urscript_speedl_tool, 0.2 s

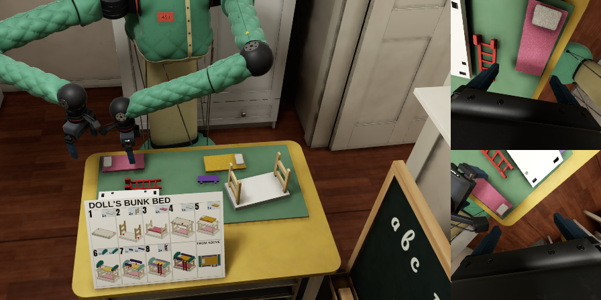R -445 1128 1126, 0 100 0, -36 0 -93, 110. L -311 1260 1229, 5 100 1, -16 -1 99, 106. Base. Camera 1360, 3 71 70, 100 -4 0

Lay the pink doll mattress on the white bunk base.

speedl(in_tool([0.000, 0.000, 0.000, 0.00, 0.00, 0.00]), a=5) # right
rq_move(0) # right
speedl(in_tool([0.080, 0.056, 0.094, 0.02, 0.14, 0.01]), a=5) # left
rq_move(9) # left
set_base([0.000, 0.000, 0.00])
